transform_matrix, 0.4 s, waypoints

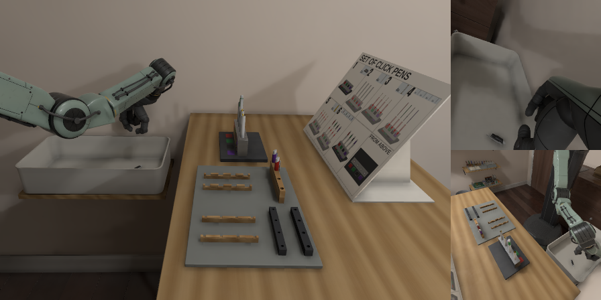R 463 522 773, -3 -3 -100, -69 73 -1, 9, tips 22 36 129, 24 76 131, 8 52 90, -14 49 79. Camera 544 -578 1225, 20 88 -43, 98 -21 3
matrix: -0.725 -0.688 -0.026 0.463 -0.687 0.726 -0.033 0.522 0.042 -0.006 -0.999 0.773; gripper: 0.009; thumb: 0.022 0.036 0.129; index: 0.024 0.076 0.131; middle: 0.008 0.052 0.090; ring: -0.014 0.049 0.079

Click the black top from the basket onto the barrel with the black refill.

matrix: -0.725 -0.688 -0.026 0.464 -0.687 0.726 -0.033 0.522 0.042 -0.006 -0.999 0.676; index: 0.024 0.077 0.130; middle: 0.008 0.053 0.090
